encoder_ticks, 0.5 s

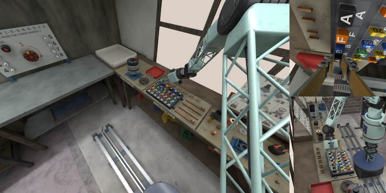R joints -35 53 94 87 35 49, 716 723 59, 1 71 -70, -100 1 -1, 26. Torso joints 155. Base. Camera 35 266 711, 47 48 -74, 71 -70 0
1647,2650,3122,3039,2449,2605,26,155,0,0,2048

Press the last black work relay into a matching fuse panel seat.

1646,2665,3119,3054,2446,2587,0,154,0,0,2048
